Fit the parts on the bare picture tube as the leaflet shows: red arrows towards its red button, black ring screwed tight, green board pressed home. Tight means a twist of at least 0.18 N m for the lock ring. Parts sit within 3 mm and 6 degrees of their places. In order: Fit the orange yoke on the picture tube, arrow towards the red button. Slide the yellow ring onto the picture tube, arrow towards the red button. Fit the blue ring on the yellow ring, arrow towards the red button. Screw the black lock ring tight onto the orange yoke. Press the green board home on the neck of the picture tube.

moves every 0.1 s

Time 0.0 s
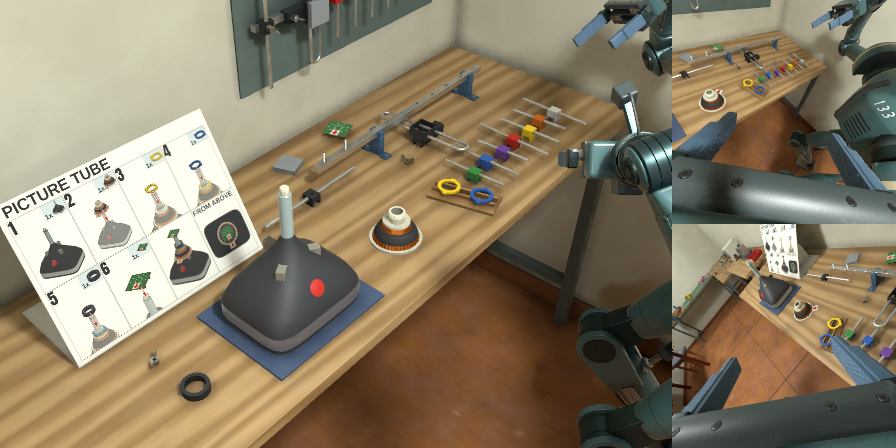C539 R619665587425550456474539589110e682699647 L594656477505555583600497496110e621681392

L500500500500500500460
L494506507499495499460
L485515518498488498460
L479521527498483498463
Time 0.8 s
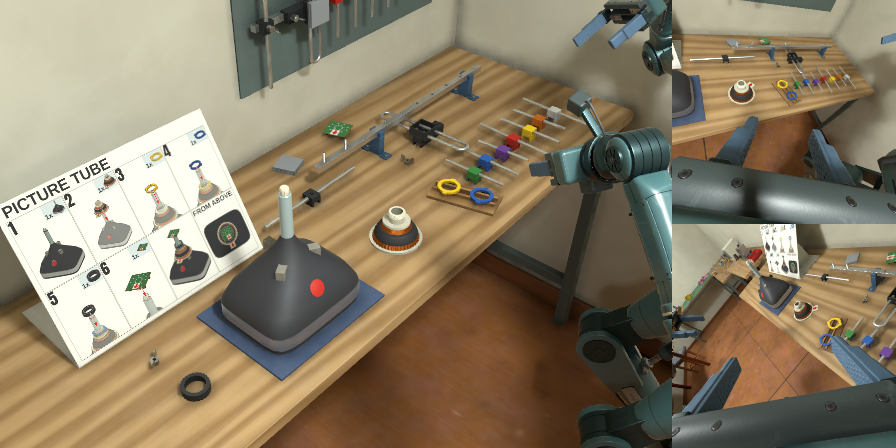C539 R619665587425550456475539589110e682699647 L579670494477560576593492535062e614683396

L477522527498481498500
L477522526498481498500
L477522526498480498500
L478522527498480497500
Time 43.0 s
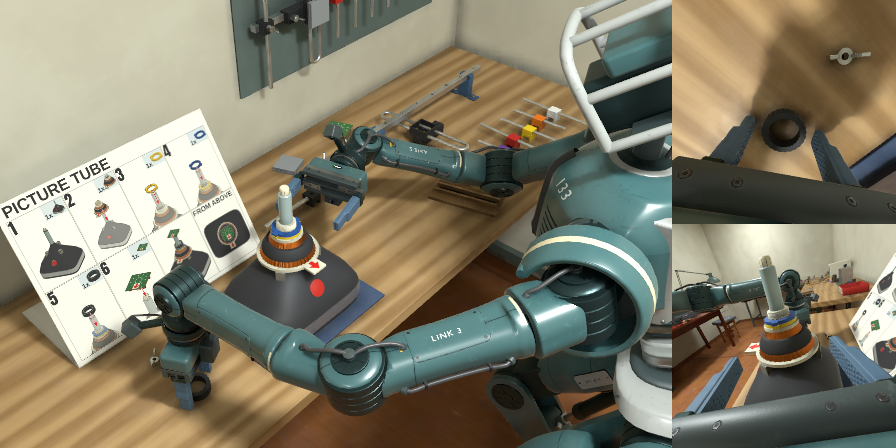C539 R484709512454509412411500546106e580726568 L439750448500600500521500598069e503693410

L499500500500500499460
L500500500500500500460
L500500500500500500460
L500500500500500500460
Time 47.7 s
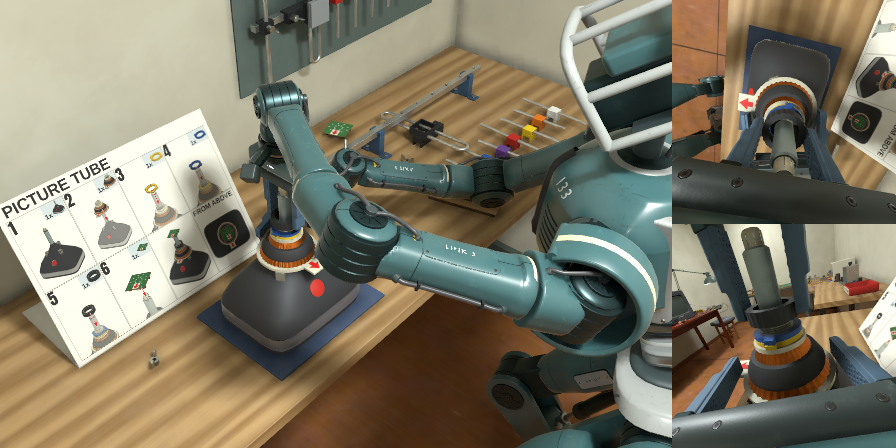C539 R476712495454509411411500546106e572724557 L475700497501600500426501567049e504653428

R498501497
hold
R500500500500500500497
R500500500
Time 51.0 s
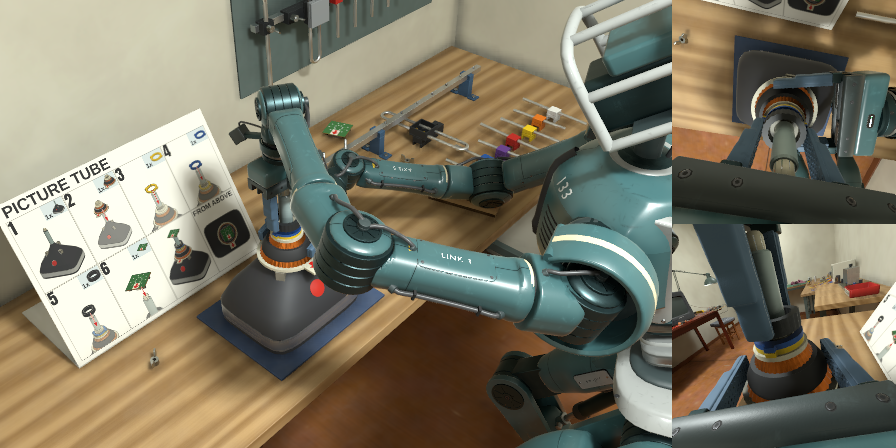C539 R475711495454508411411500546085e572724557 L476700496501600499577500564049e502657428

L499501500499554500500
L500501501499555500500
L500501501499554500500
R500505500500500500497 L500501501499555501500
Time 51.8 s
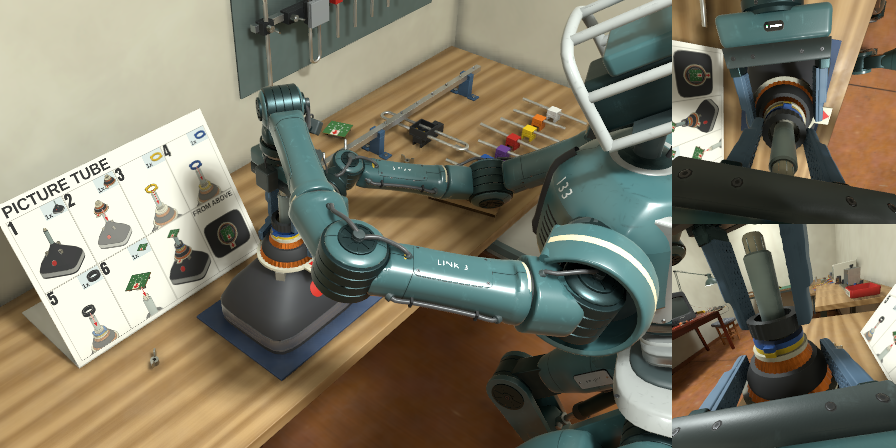C539 R475711495455508411411500545085e572724556 L475700496499600499563500422049e502660428

R500505500501500499497 L500500501500554500500
L500500501499555500500
L501500501499554500500
L501500501499554500500
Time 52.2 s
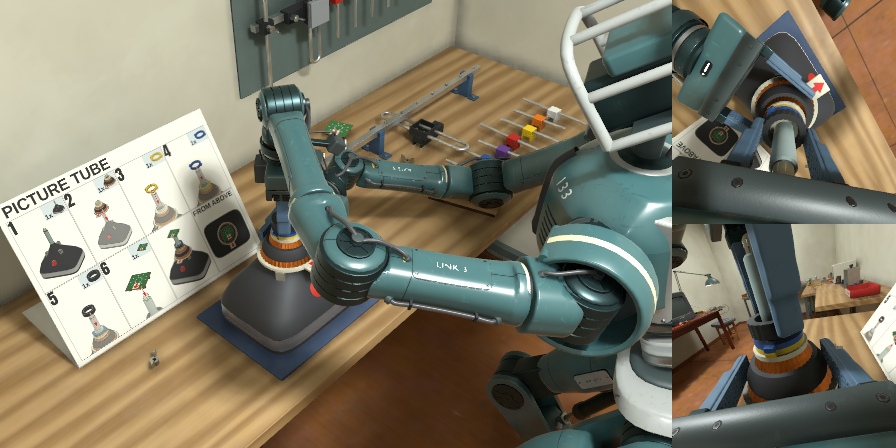C539 R475711495455508411411500545085e572724557 L475700496499600501489501401049e501662428

L500500501499555500500
L500500501499552500500
L500500500499533500500
hold
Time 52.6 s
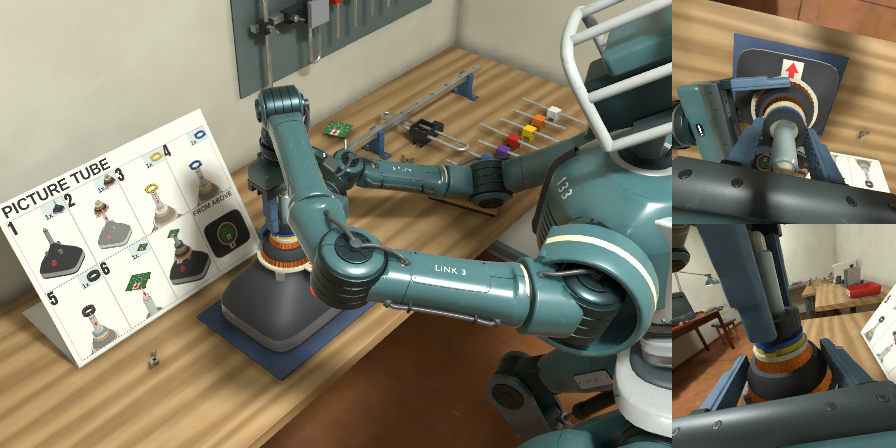C539 R475711495455508411411500545085e572724557 L475700496500600502429501429049e501663428

L500500500499502500500
hold
hold
L500500500499500500511
hold
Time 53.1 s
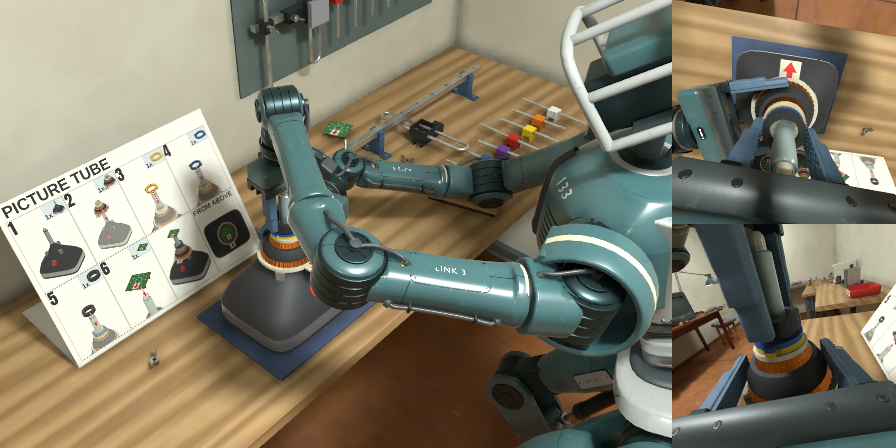C539 R475711495455508411411500545085e572724557 L475700496500600501428501431049e501663428

hold
hold
L499500500500496500500
L499500500500477500500
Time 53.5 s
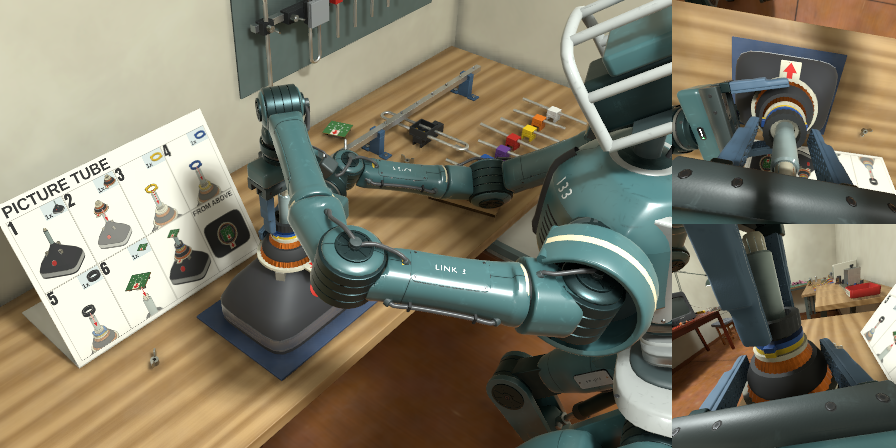C539 R475711495455508411411500545085e572724556 L475700497500600501429501429060e501663429

L500500500500457500500e501495499
L500501500500447500500
L499501500500445501500
L499501500500444501500
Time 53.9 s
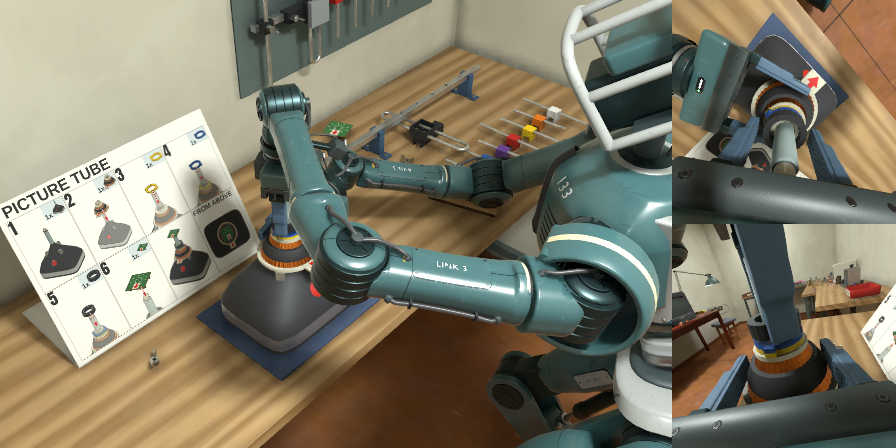C539 R475711495455508411411500545085e572724556 L475700497500600500491500400060e501662429

L500500500501445500500
L500500499501445500500
L499500499501444500500e502493498
L499500500500445501500
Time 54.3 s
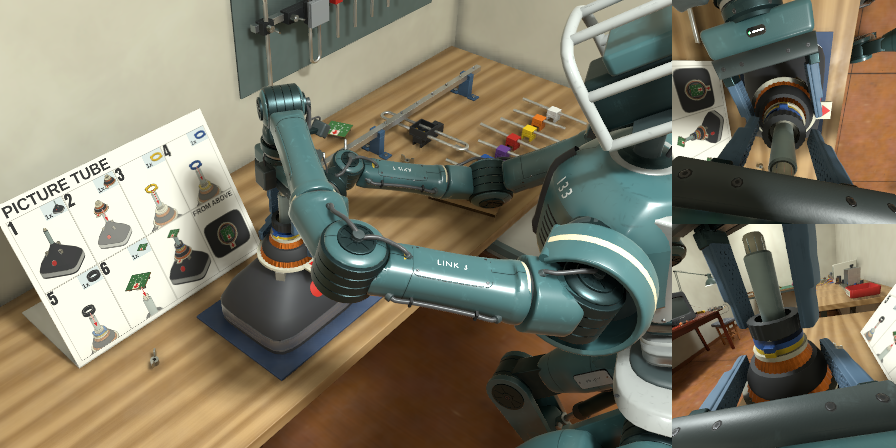C539 R475711495455508411411500545085e572724556 L476700496500600500566500425060e502660428

L500500500500445500500
L500501500501445500500
L499501500501446500500
L499501500500446500500
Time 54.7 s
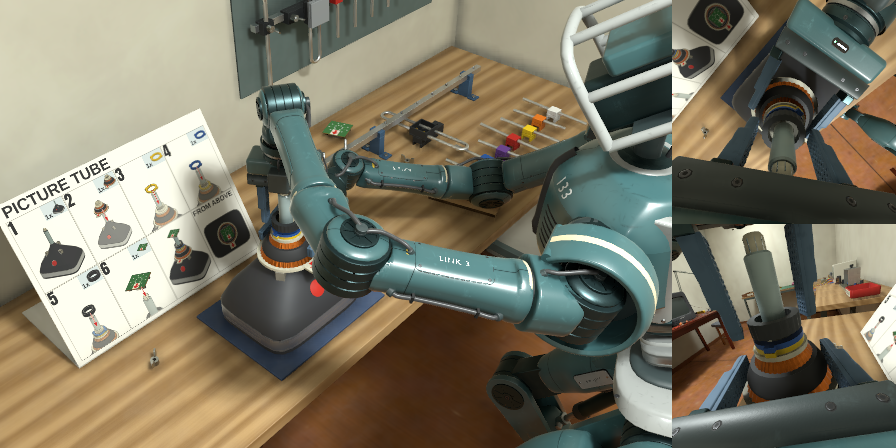C539 R475711495455508411411500545085e572724556 L476700496500600499600500495060e502659429

L500500500500444501500
L500500500500444501500
L500500500501445500500
L499501500501445500500e502494498
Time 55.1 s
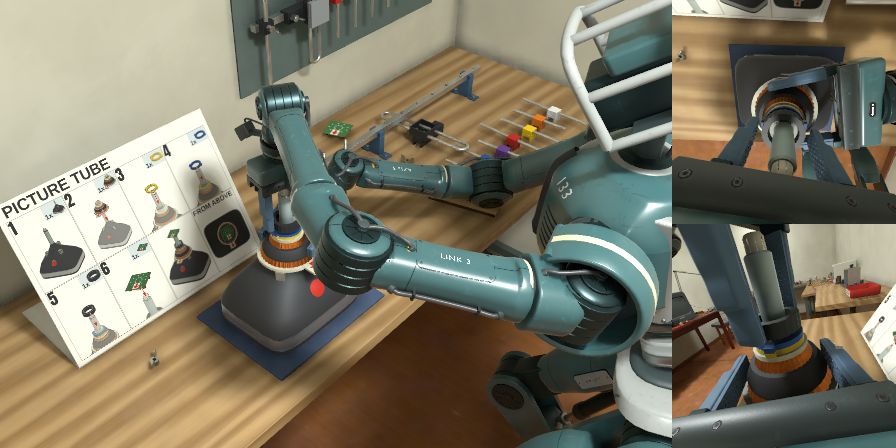C539 R475711495455508411411500545085e572724556 L476700496501600499573500568060e502658429

L499501500500444500500
L500500500500445500500
L500500500500444501500
L500500500500445501500
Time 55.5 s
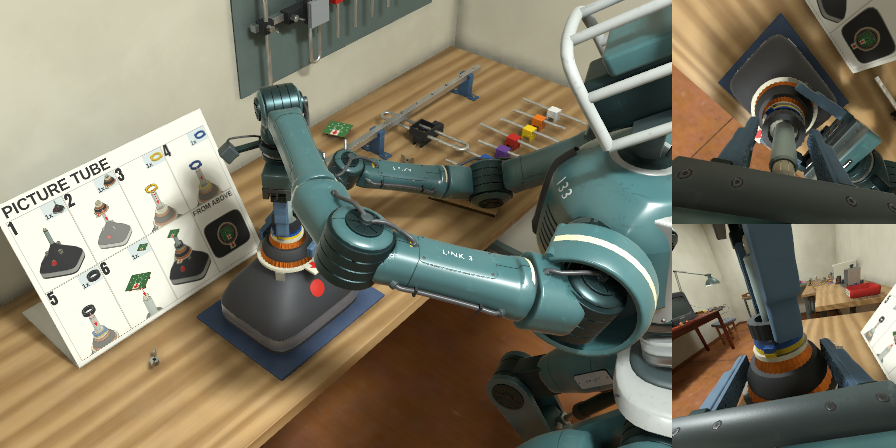C539 R475711495455508411411500545085e572724556 L476700496501600499501501600060e503655429

L500501500500445500500
R499505500501500499497 L499501500501444500500
L499500500501444501500
L499500500500445500500e503492499
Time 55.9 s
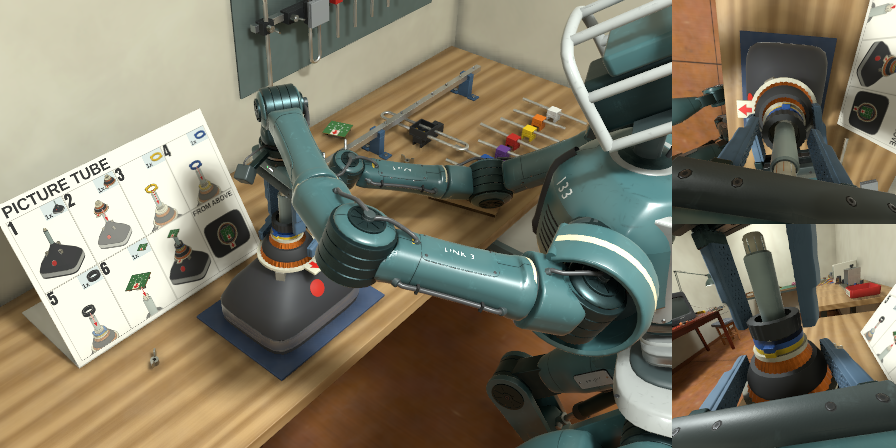C539 R475711495455508411411500545084e572724556 L476700496501600500429500570060e503654428

L500500500500449500500
L499501500500467500500
hold
hold
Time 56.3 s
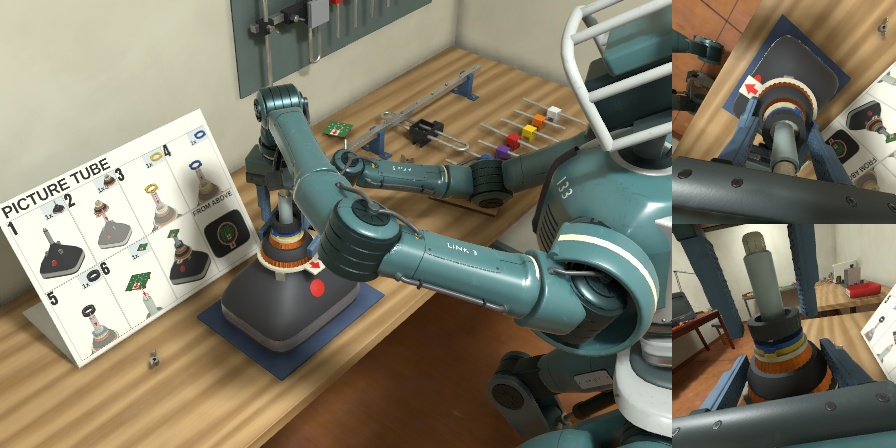C539 R475711495455508411411500545084e572724556 L475700496501600500404501527060e504651428

L500500501500500500487
hold
L500500500
hold
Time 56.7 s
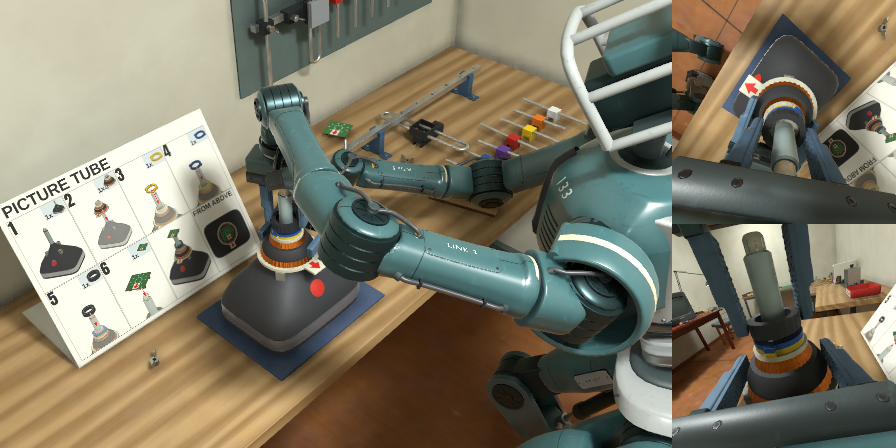C539 R475711495455508411411500545084e572724556 L476700497501600500404501527049e504651428

L500501500500504500500
L500501500500523500497
L500501500500543499497
L500501500500553499500
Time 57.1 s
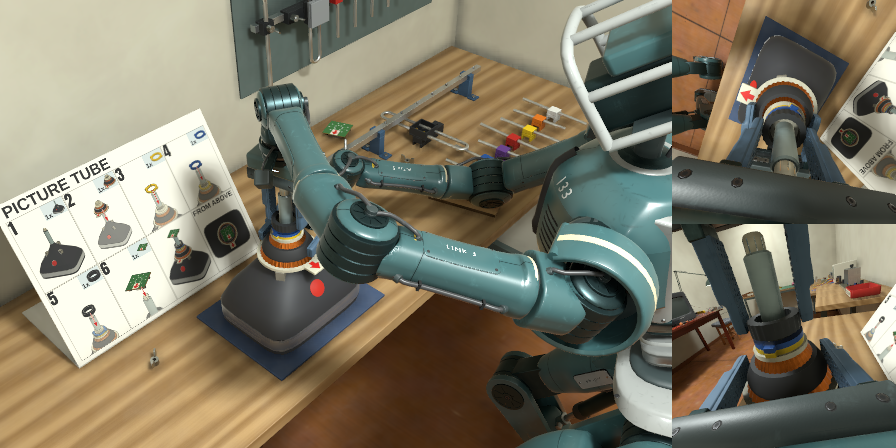C539 R475711495455508411411500545084e572724556 L476700497501600500417501555049e504653428

L500501500499556500500
L500501500499555500500
L499501500499555499500
L499501500499555499500
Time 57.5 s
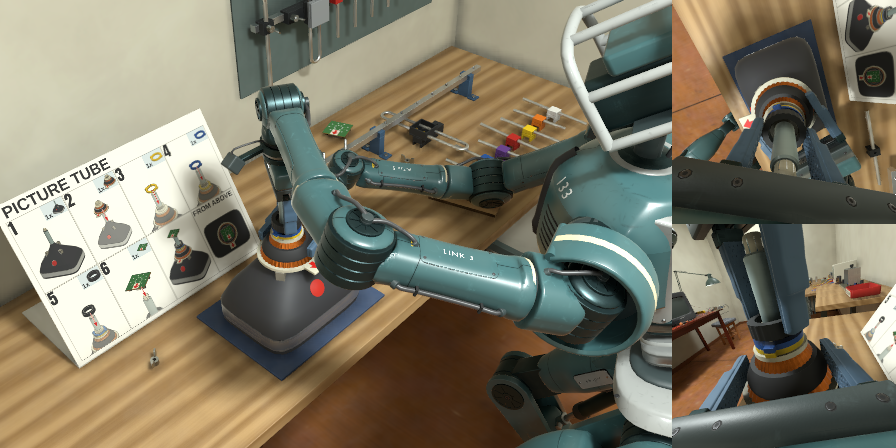C539 R475711495455508411411500545084e572724556 L476700496501600499483501598049e503655428

L499501500499555499500
L499501500499555499500e500501501
L499501500499555499500
L499501501499556500500
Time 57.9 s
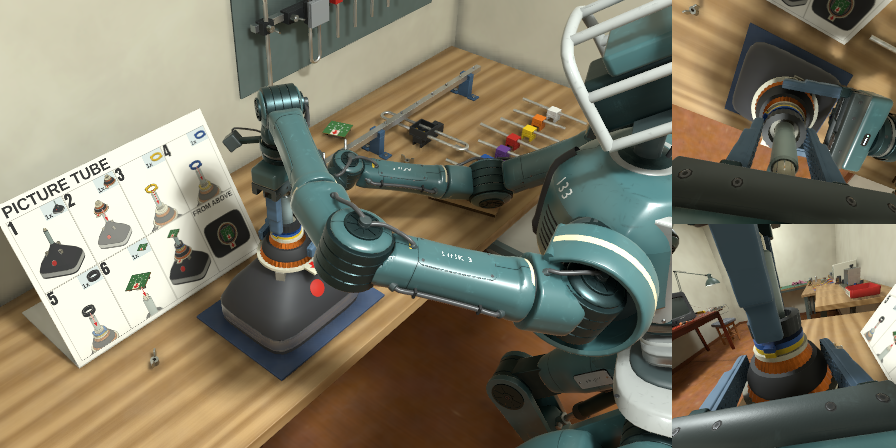C539 R475711495455508411411500545084e572724556 L476700496501600499558500581049e503656429

L499500501500556500500
L500500501500556500500
R500505499 L500500501499556500500
L500500501499556500500
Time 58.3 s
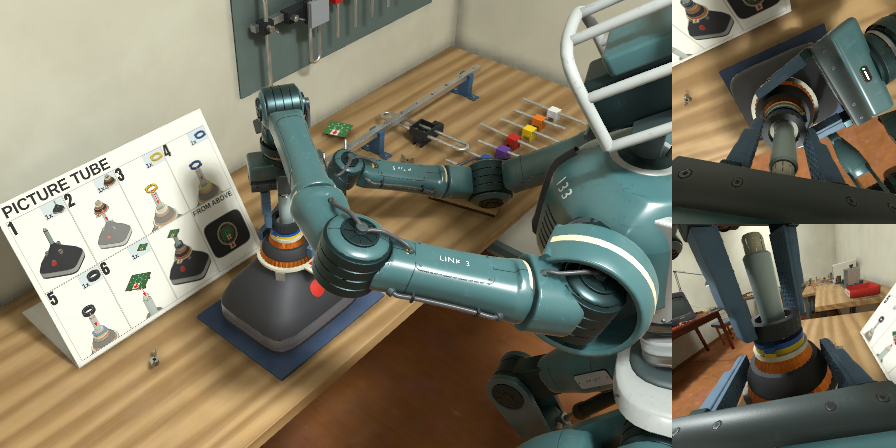C539 R475711495455508411411500546084e572724556 L475701496500600499599500514049e502659429

L500500501500556499500
L500500501500556499500
L500500501500555500497
L500500501500556500500
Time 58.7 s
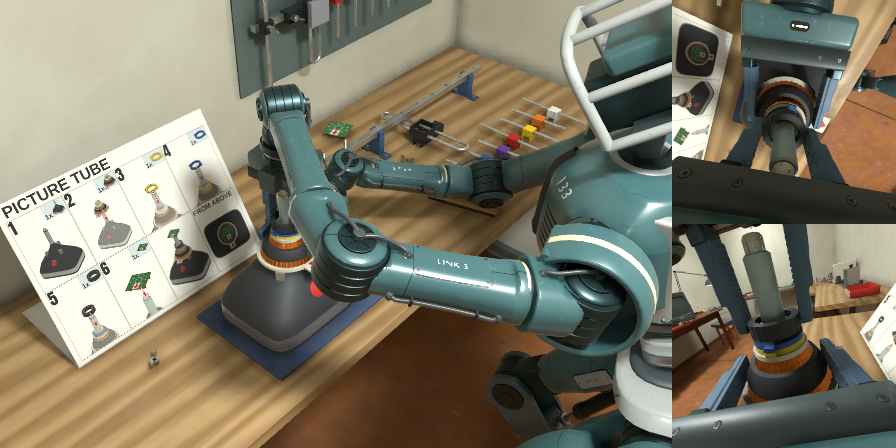C539 R475711495455508411411500546084e572724557 L475701496499600499579500438049e501661428

L501500501499556499500e500500500
L501500501499555499500
L501500501499556499500
L501500501500555499500
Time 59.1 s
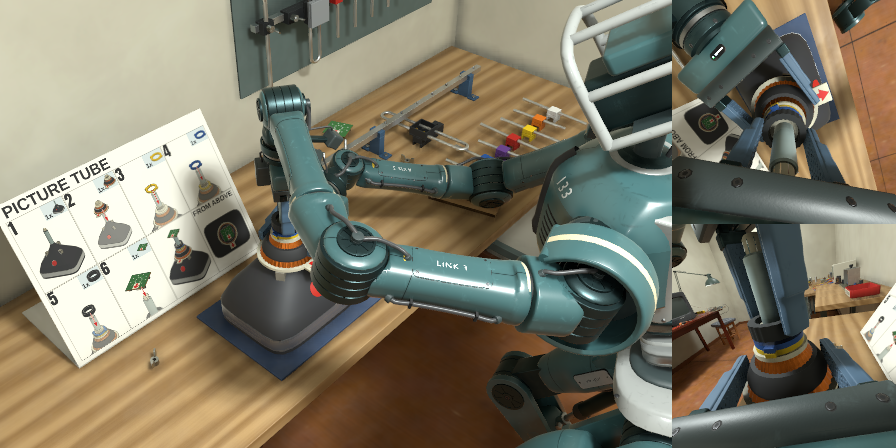C539 R475711495455508411411500545084e572724556 L475701496499600500510500400049e501661428

L501500501499555499500
L501500501499556499500
L501500500499552499500
L501500500500533500500
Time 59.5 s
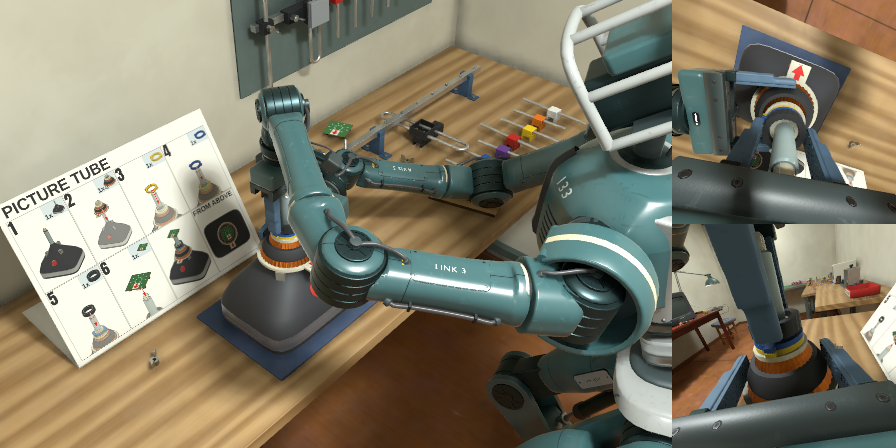C539 R475711495455508411411500545084e572724556 L475701496500600501437501423049e501663428

hold
L500500500499502500500
hold
hold
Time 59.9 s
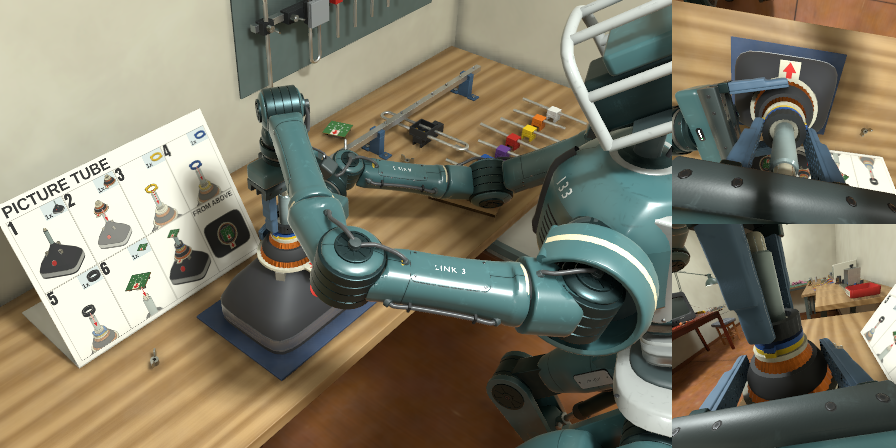C539 R475711495455508411411500545084e572724556 L475701496500600501428500431049e501663428

L500500500500500500511
hold
hold
hold
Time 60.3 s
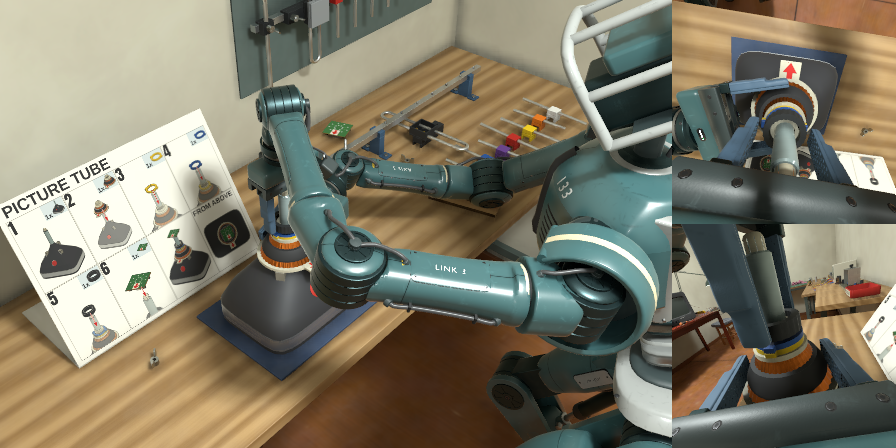C539 R475711495455508411411500545084e572724556 L476701496500600501428501431060e501663428

L500501500500496500500
L500501500500478500500
L499500500500457500500
L499500500500446500500e501495501
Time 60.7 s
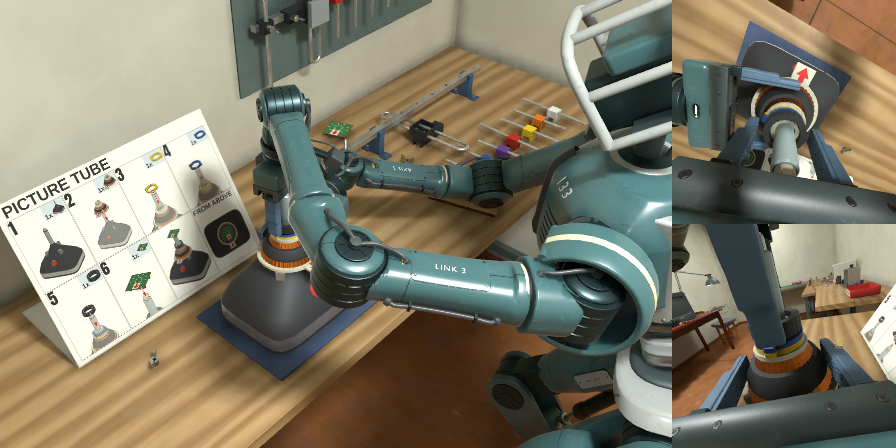C539 R475711495455508411411500545084e572724556 L476701497500600500462500408060e501663428

L499500500501445500500
L499500500501445501500
L499501500500445500500
L500501500500444500500
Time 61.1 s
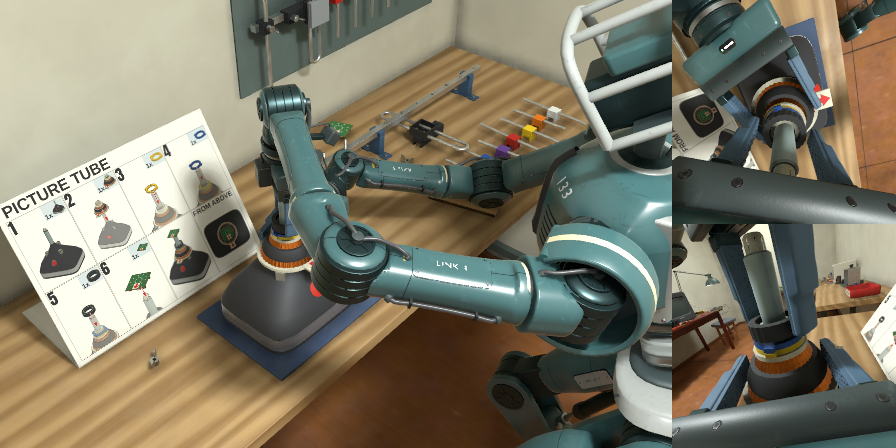C539 R475711495455508411411500545084e572724556 L475701497500600499540500408060e501662429

L500500499501445500500e501494499
L499500499501445501500
L499500500500445501500
L500501500500445500500
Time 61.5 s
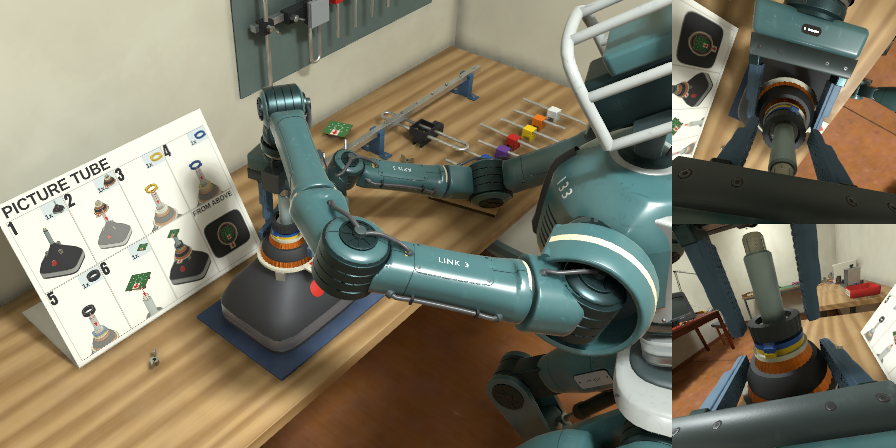C539 R475711495455508411411500545084e572724556 L476701496499600499594500465060e502660429

L500501500501444500500
L499501500501445500500
L499500500500445500500
L500500500500445500500e502493500
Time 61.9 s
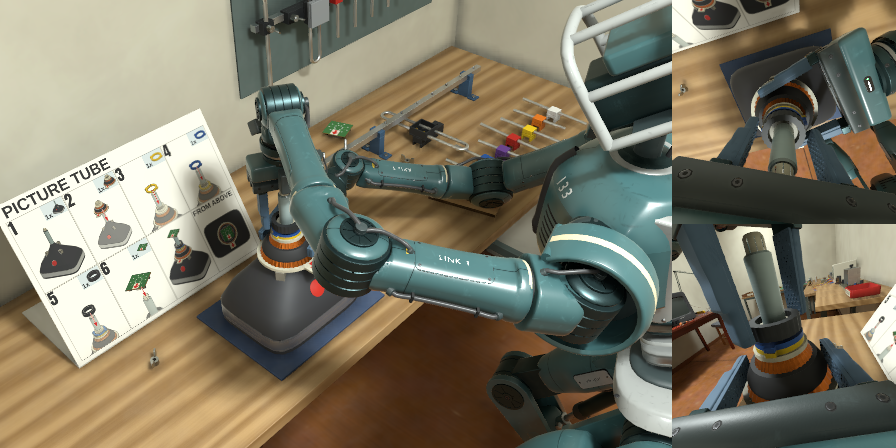C539 R475711495455508411411500545084e572724556 L476701496501600498590500543060e502659429

L500500500500444501500
L500501500501444501500
L500501500501445500500
L499501500500445500500
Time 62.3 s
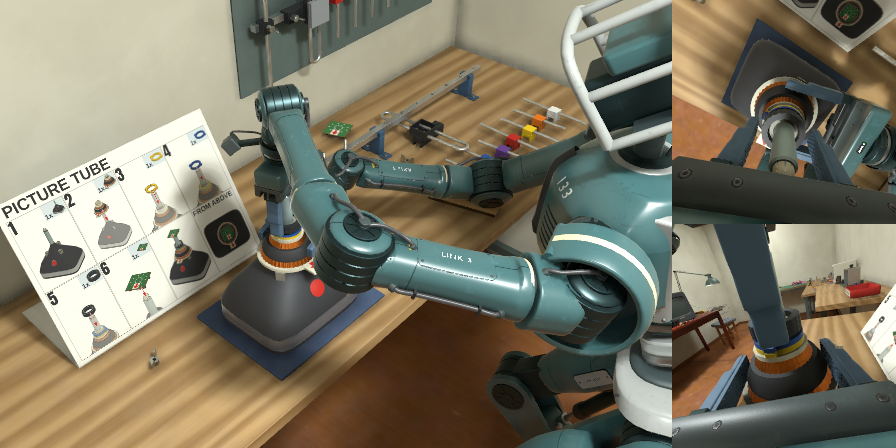C539 R475711495455508411411500545084e572724556 L476701496501600499531500595060e502657428

L499500500500445500500
L500500500500444501500
L500500500500445501500e503492499
L499500500501445500500
